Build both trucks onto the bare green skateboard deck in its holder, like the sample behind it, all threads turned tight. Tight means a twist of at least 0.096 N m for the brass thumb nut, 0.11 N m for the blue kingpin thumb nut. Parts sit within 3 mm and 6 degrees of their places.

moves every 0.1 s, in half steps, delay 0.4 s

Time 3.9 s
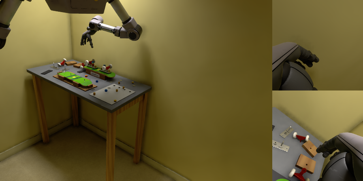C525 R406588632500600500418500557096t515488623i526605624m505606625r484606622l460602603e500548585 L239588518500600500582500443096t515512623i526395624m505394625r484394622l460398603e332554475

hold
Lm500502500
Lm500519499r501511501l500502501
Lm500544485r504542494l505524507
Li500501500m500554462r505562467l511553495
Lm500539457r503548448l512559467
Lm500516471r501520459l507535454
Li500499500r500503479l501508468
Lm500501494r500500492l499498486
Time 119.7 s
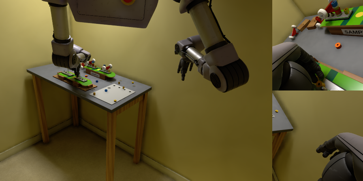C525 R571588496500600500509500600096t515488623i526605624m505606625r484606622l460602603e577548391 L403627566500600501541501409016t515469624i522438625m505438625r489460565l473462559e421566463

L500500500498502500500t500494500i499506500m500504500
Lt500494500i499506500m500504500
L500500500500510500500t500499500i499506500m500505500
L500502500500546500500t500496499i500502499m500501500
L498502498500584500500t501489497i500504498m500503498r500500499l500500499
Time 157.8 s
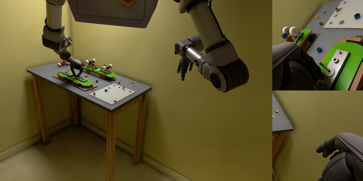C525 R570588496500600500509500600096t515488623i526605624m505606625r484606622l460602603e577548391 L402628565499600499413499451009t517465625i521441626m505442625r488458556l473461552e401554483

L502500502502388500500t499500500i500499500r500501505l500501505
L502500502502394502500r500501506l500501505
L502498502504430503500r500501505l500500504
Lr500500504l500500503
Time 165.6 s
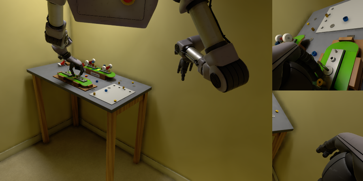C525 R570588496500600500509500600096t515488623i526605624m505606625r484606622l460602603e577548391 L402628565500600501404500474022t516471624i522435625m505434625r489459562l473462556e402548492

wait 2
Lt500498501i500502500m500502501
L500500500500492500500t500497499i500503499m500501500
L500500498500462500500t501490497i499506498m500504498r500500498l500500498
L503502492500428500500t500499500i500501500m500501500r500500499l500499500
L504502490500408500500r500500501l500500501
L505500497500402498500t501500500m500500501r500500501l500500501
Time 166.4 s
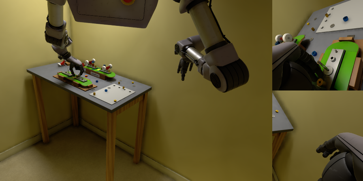C525 R570588496500600500509500600096t515488623i526605624m505606625r484606622l460602603e577548391 L402628565500600501404500473018t515470625i522437626m505436625r489460566l473463559e402548492

L504498503500400498500t500501500i500499500
L504498501500398500500
L504498501502398500500
L502498502502402500500
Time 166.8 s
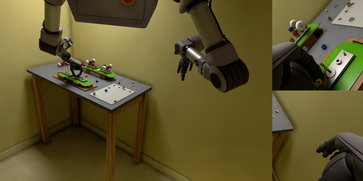C525 R570588496500600500509500600096t515488623i526605624m505606625r484606622l460602603e577548391 L402628564499600500423499437014t515467624i522439625m505438625r489460565l473462559e400557476

L502500502502436500500
L502500502502472502500
hold
hold
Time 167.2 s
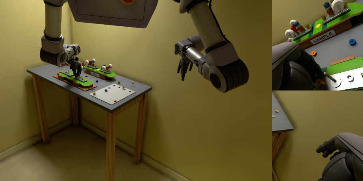C525 R570588496500600500509500600096t515488623i526605624m505606625r484606622l460602603e577548391 L403628564501600499483499401015t515468624i522438625m505438625r489460566l473462559e409564463

L500500500i500501500m500501500
Lt500496500i500504500m500505500
hold
L500502500i500505500m500505500
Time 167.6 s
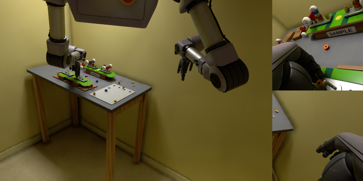C525 R570588496500600500509500600096t515488623i526605624m505606625r484606622l460602603e577548391 L403628565500600500512500401015t515468624i522438625m505438625r489460566l473462559e415566461

Lt500501500i500505500m500500499
Lt500499500i500501500m500501499
Lt500494499i500501499m500503499r500500499l500500499
Lt501489497i500503498m500506498r500500497l500500497
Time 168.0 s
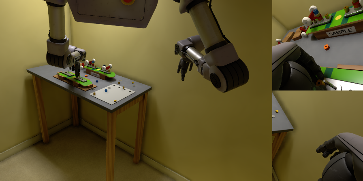C525 R570588496500600500509500600096t515488623i526605624m505606625r484606622l460602603e577548391 L403628565500600500512500401009t515466624i521442625m505442626r489460566l473462559e415566461

Li500504498
Li500505499m500506498r500500497l500500498
Lr500500497l500500498
Lt501491497r500500497l500500498
Lt501490497r500500497l500500498
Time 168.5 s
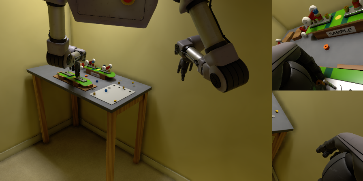C525 R570588496500600500509500600096t515488623i526605624m505606625r484606622l460602603e577548391 L403628565500600500512500401007t515464624i521443625m505443625r489460564l473462557e415566461

Li500505498r500499497l500499498
Lr500499497l500499498
Lt501489496m500506497l500499498
Lr500499498l500499498
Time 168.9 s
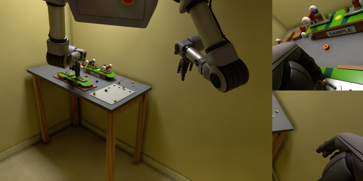C525 R570588496500600500509500600096t515488623i526605624m505606625r484606622l460602603e577548391 L403628565500600500512500401006t515464624i521443625m505443626r489460560l473462555e415566461

Lt502486496i500506498m500507497
L498500500t503477491i499511496m500512495r500499500
Lt504470486i499515494m500516492l500499500
L498498500t505469485i499515493r500499500
Lt506466483i499517492m500518490
L498500500
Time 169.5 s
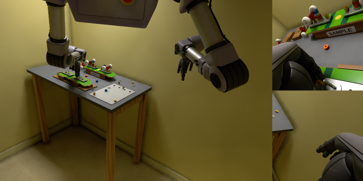C525 R570588496500600500509500600096t515488623i526605624m505606625r484606622l460602603e577548391 L403628565500600500512500401006t515464624i521443625m505443625r488458556l472461551e415566461

Ll500500499
L498502500
hold
hold
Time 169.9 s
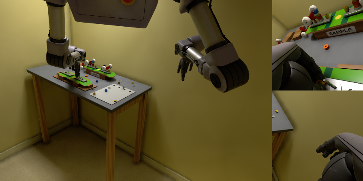C525 R571588496500600500509500600096t515488623i526605624m505606625r484606622l460602603e577548391 L403628565500600500511500401004t514463624i521444625m505444625r488457556l472460551e415566461

hold
L498502500500508500500
L498502500500516500500
L498502500500522500500
L498502500498522500500
L500502500498522500500
L500502500500524500500
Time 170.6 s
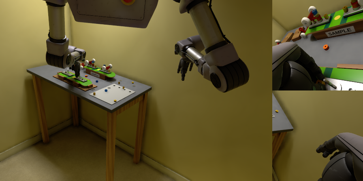C525 R570588496500600500509500600096t515488623i526605624m505606625r484606622l460602603e577548391 L403628565500600500506500400004t515463624i521444625m505444625r488457556l472460550e414566461

L500502498500524500500
L500502498500524500500
L500502500498522498500
L500502500498522498500
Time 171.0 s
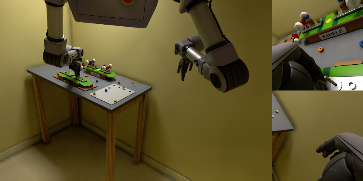C525 R570588496500600500509500600096t515488623i526605624m505606625r484606622l460602603e577548391 L403628565500600500492500400003t516463624i521444625m505445625r488457556l472460550e412565462

L500502500500522500500t501467483m500515491
L502502498500522500500
L502502498500516500500
hold
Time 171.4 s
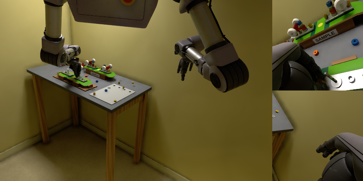C525 R570588496500600500509500600096t515488623i526605624m505606625r484606622l460602603e577548391 L402628565500600500476500403003t518462624i521443625m505446625r488457556l472460550e408564463

Lt499468483i498519492
hold
hold
L502502500498508500500t498468483i498520491
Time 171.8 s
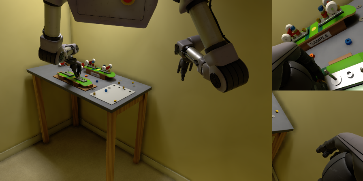C525 R570588496500600500509500600096t515488623i526605624m505606625r484606622l460602603e577548391 L402628565500600500464500407003t519462624i521442625m505446625r488457556l472460550e405563465

L502502500500514500500
L500502500500518500500
L500502500500520498500t497469484m500514492
L500502500498522498500
L500502500498520500500
L500502498498516500500t496469484
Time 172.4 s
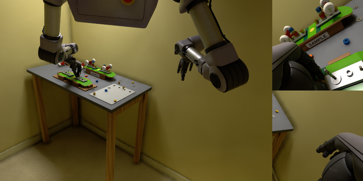C525 R570588496500600500509500600096t515488623i526605624m505606625r484606622l460602603e577548391 L402628565500600500459500409002t519462623i521442625m505446625r488457556l472460550e405562466

L502502498500512500500
L502502498500508500500
L502502500500506500500
L500502500498506500500t495469484
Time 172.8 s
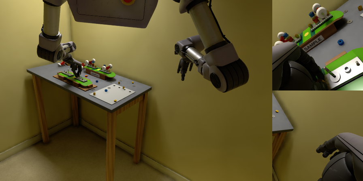C525 R570588496500600500509500600096t515488623i526605624m505606625r484606622l460602603e577548391 L402628565500600500446500416002t519461623i521442625m505446625r488457556l472460550e402561469

L500502498498508500500
hold
Lt494469484
hold
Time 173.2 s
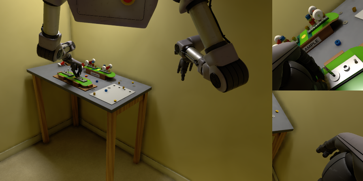C525 R570588496500600500509500600096t515488623i526605624m505606625r484606622l460602603e577548391 L402628565500600501442501418002t519462623i521442625m505446625r488457556l472460550e402560469

hold
Lt495482493i499512496m500508496
Lt500498500i500501500m500501500
Lt501500500i500499500m500499500
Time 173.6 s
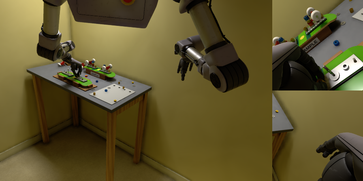C525 R570588496500600500509500600096t515488623i526605624m505606625r484606622l460602603e577548391 L402628565500600500440500420003t518462623i521442625m505446625r488457556l472460550e401560470

Lt500500499
Lt499500499i500500499m500499499
Lt499501500i500499500m500499500
Lt499504500i500496500m500495500
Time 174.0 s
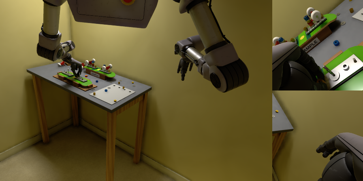C525 R570588496500600500509500600096t515488623i526605624m505606625r484606622l460602603e577548391 L402628565500600500440500420004t518463624i521441626m505446625r488457556l472460550e401560470

Lt498506500i500495499m500491500r500502504l500502504
Lt497505501i500497500m500490501r500501505l500501504
Lt497502501i500499500m500495501r500501505l500501505
Li500502500m500500501r500501505l500501505
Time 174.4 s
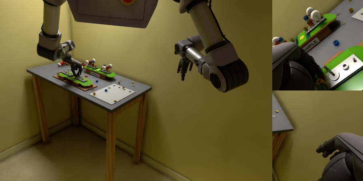C525 R570588496500600500509500600096t515488623i526605624m505606625r484606622l460602603e577548391 L402628565500600500440500420007t519464624i522439626m505444624r488457556l472460550e401560470

L500500502i500502500m500502500r500501505
Ll500501503
hold
hold
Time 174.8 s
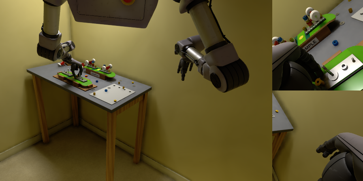C525 R570588496500600500509500600096t515488623i526605624m505606625r484606622l460602603e577548391 L403628564500600500440500420020t516470625i522435625m505435625r488458561l473461555e401560470

L500474500t500502500i500498500m500498500
L502448498
L508424489500502500500i500498500
L521420475498504500500
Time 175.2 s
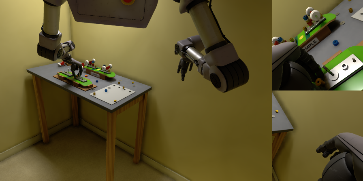C525 R570588496500600500509500600096t515488623i526605624m505606625r484606622l460602603e577548391 L403628564500600500440500420018t515469625i522437625m505436625r489459566l473463559e402560470

L543446453498508500500
L560484433500510500500
L573512421500512498500
L573518421498512498500
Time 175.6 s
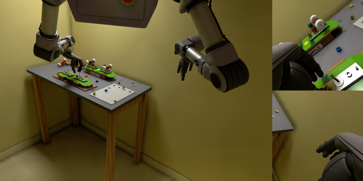C525 R570588496500600500509500600096t515488623i526605624m505606625r484606622l460602603e577548391 L404615562500600500439500421022t515471625i522435625m505434625r489459566l473463559e398561465

L573518421498512500500
L573520421500512500500
L571520421500512500500
L571520421500512500500
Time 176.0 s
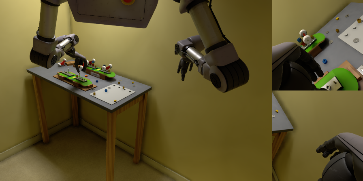C525 R571588496500600500509500600096t515488623i526605624m505606625r484606622l460602603e577548391 L416614550500600500434500425022t515471625i522435625m505434625r489459566l473463559e401564455

L573524421498512500500
L567530428498510500500
L550538448500508500500
L528542468
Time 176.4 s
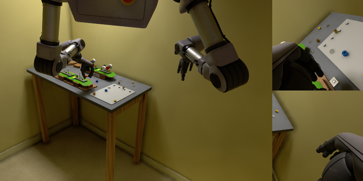C525 R570588496500600500509500600096t515488623i526605624m505606625r484606622l460602603e577548391 L430617534500600500428500431022t515471625i522435625m505434625r489459566l473463559e412568440

L510530488
hold
hold
hold
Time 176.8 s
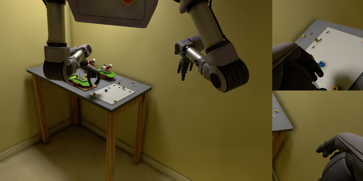C525 R571588496500600500509500600096t515488623i526605624m505606625r484606622l460602603e577548391 L442624521500600500423500436022t515471625i522435625m505434625r489459566l473463559e426568428

L500500500
hold
L500512500
L500532500
L500544500
L500544502
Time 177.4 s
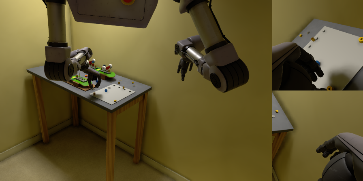C525 R570588496500600500509500600096t515488623i526605624m505606625r484606622l460602603e577548391 L443627520500600500423500436022t515471625i522435625m505434625r489459566l473463559e428568427

L500534500
L500528500
L500518500
hold
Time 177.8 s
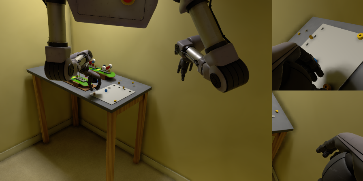C525 R570588496500600500509500600096t515488623i526605624m505606625r484606622l460602603e577548391 L443633520500600500423500436022t515471625i522435625m505434625r489459566l473463559e428568428

hold
hold
Lt500495500i500504500m500504500
Lt500493500i499505500m500505500
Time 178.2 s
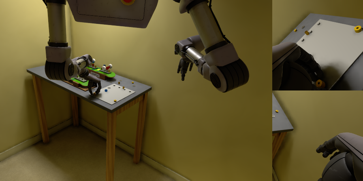C525 R570588496500600500509500600096t515488623i526605624m505606625r484606622l460602603e577548391 L443638520500600500423500436022t515471625i522435625m505434625r489459566l473463559e428568429

Li499506500m500505500
Lt500494500i499506500m500505500
Lt500494500i499506500m500505500
Lt500499500i500503500m500503500
Lt501492497i500504498m500503498l500500499
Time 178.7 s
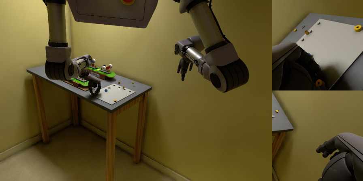C525 R570588496500600500509500600096t515488623i526605624m505606625r484606622l460602603e577548391 L443638520500600500423500436011t515466625i522440626m505439625r489459566l473463559e428568429

Lt502485494i500506497m500505497r500500497l500500498
Lt502480492i499508496m500507496l500500497
Lt502483493r500500497
Lt501485494i499510496m500508496r500500497l500500498
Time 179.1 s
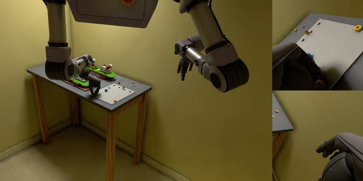C525 R570588496500600500509500600096t515488623i526605624m505606625r484606622l460602603e577548391 L443638520500600500423500436007t515464625i521443626m505442626r489459566l473463559e428568429

Ll500500498
Li499510497r500500497l500500498
hold
Li499509497r500499497l500499498
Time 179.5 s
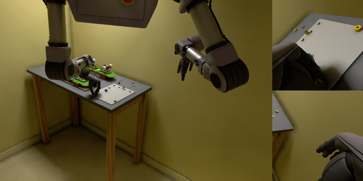C525 R570588496500600500509500600096t515488623i526605624m505606625r484606622l460602603e577548391 L443638520500600500423500436005t515461624i521442625m505442625r489459562l473463556e428568429

L498484502
L497458504500498500500
L484438520500486500500r500499498l500499498
L465432549498466500500
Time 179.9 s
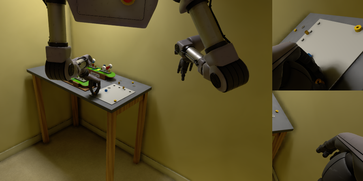C525 R570588496500600500509500600096t515488623i526605624m505606625r484606622l460602603e577548391 L443638520500600500423500436005t515462624i521443625m505442625r488459559l473462554e428568429

L446436576500450500500
L438440591500442500500
L436448588500440500500r500499500l500499499
L436450590500440500500
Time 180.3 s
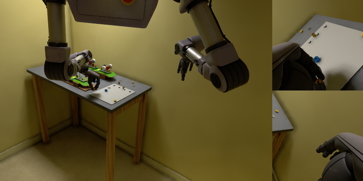C525 R571588496500600500509500600096t515488623i526605624m505606625r484606622l460602603e577548391 L441629522500600500427500431005t515462624i521443625m505442625r488458556l473461552e427568428

L439466585502442500500
L449498572502452500500
L465532551500464500500
L484554524
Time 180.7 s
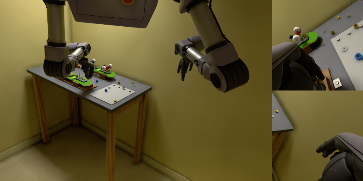C525 R570588496500600500509500600096t515488623i526605624m505606625r484606622l460602603e577548391 L428618540500600499461499408005t515462624i521443625m505442625r488457556l472460551e423569437

L497552504
L500532498
hold
hold
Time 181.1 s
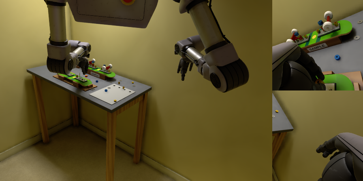C525 R570588496500600500509500600096t515488623i526605624m505606625r484606622l460602603e577548391 L419620553501600499490500400005t515462624i521443625m505442625r488457556l472460550e421568449

hold
L502500498
L503500496
L503504496
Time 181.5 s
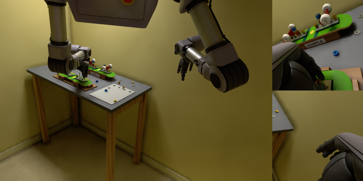C525 R570588496500600500509500600096t515488623i526605624m505606625r484606622l460602603e577548391 L419624553501600500490500400005t515462624i521443625m505442625r488457556l472460550e422568449

L502506498500498502500
L500508500
L500508500
L500508500
L500508500
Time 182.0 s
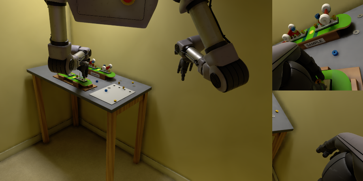C525 R570588496500600500509500600096t515488623i526605624m505606625r484606622l460602603e577548391 L419624553501600500490500400005t515462624i521443625m505442625r488457556l472460550e422569449

L500508500
L500508500
L500506500
hold
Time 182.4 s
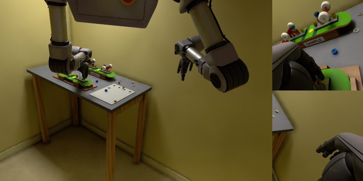C525 R570588496500600500509500600096t515488623i526605624m505606625r484606622l460602603e577548391 L420626553500600500491500400005t515462624i521443625m505442625r488457556l472460550e423569449

hold
hold
L500500500500548500500
L500502500500598500500t501485495
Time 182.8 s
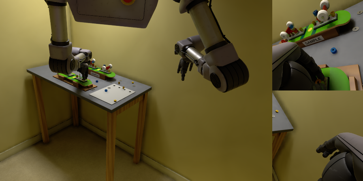C525 R570588496500600500509500600096t515488623i526605624m505606625r484606622l460602603e577548391 L419627553500600500491500400005t515462624i521443625m505442625r488457556l472460550e423569449

L498500500500622498500
L500500500498624498500
L500500500498626498500
L500500500498624498500
L500502500500626498500
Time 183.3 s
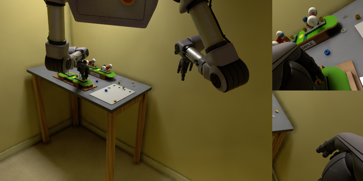C525 R570588496500600500509500600096t515488623i526605624m505606625r484606622l460602603e577548391 L419628553499600500460499408005t515462624i521443625m505442625r488457556l472460550e416568452

L500500500498618498500
L502500498498576498500t502485495m500506498
L504500499498532500500
hold
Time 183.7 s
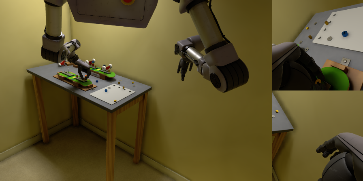C525 R570588496500600500509500600096t515488623i526605624m505606625r484606622l460602603e577548391 L419627553499600500404499471005t515463624i521444625m505443624r488457556l472460550e407561472

L503500496
hold
hold
L500500500500500500500
